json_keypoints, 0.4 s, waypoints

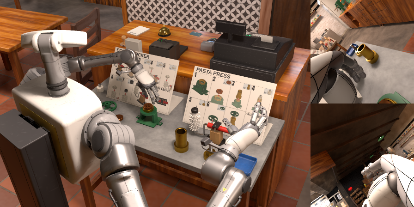R 451 -435 448, 79 62 2, 55 -71 43, 104, tips 9 -10 133, 25 112 135, 7 113 135, -11 113 131. L 628 191 162, 16 -10 -98, 15 99 -8, 60, tips 12 -13 134, 26 -89 135, 7 -89 135, -11 -44 70. Base. Camera -427 -936 1174, 57 59 -56, 69 -72 -6
{"right": {"points": [356.8, -509.1, 445.8, 417.1, -390.8, 421.4, 485.2, -479.2, 474.9], "thumb": [8.8, -10.0, 133.1], "index": [24.9, 112.3, 134.9], "middle": [6.5, 112.7, 135.3], "ring": [-11.4, 113.1, 131.3]}, "left": {"points": [609.1, 202.8, 279.6, 633.7, 230.0, 158.5, 622.0, 151.1, 164.9], "thumb": [12.4, -12.9, 133.9], "index": [25.8, -88.8, 135.2], "middle": [6.6, -89.5, 135.4], "ring": [-10.7, -43.8, 69.5]}, "base": [0.0, 0.0, 0.000]}

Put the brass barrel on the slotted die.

{"right": {"points": [357.7, -510.1, 445.0, 418.1, -391.9, 420.5, 486.1, -480.3, 474.1], "index": [24.9, 112.2, 134.9], "ring": [-11.4, 113.0, 131.4]}, "left": {"points": [576.2, 123.4, 302.1, 604.8, 153.6, 180.9, 613.9, 65.0, 194.4], "thumb": [11.2, -6.7, 133.9], "index": [25.8, -95.1, 135.2], "middle": [6.8, -95.6, 135.4], "ring": [-10.7, -43.0, 70.6]}, "base": [-0.1, 0.3, 0.000]}
